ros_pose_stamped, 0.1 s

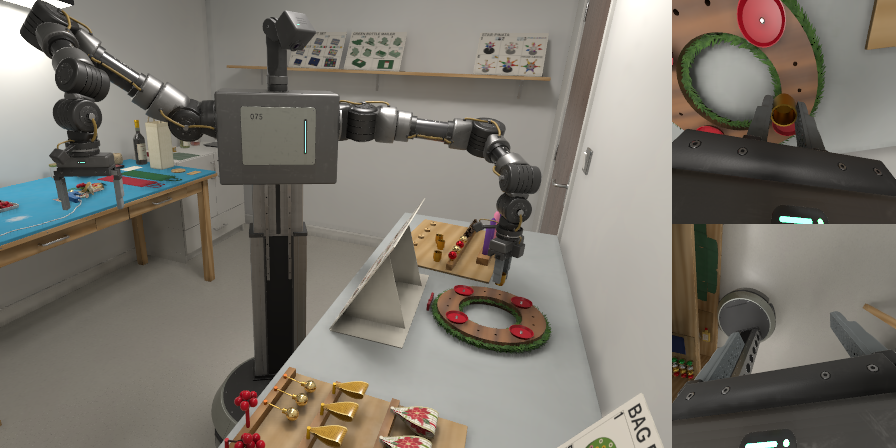R 344 -452 314, 0 0 -100, 0 -100 0, 110. L 406 611 97, 0 0 -100, -54 84 0, 28. Base. Camera 1397 -43 645, -92 16 -35, 16 99 3
right_pose: {position: {x: 0.3438, y: -0.4519, z: 0.3145}, orientation: {x: -1.000, y: 0.000, z: -0.001, w: 0.000}}
right_gripper: {position: 0.1100}
left_pose: {position: {x: 0.4061, y: 0.6111, z: 0.0967}, orientation: {x: 0.284, y: -0.959, z: 0.002, w: 0.001}}
left_gripper: {position: 0.0279}
base: {forward: 0.0000, left: 0.0000, turn_left: 0.000}

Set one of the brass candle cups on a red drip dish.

right_pose: {position: {x: 0.3443, y: -0.4519, z: 0.3142}, orientation: {x: -1.000, y: 0.000, z: 0.000, w: 0.000}}
left_pose: {position: {x: 0.4614, y: 0.6026, z: 0.0965}, orientation: {x: 0.362, y: -0.932, z: 0.002, w: 0.001}}
left_gripper: {position: 0.0002}
base: {forward: 0.0003, left: 0.0000, turn_left: 0.000}
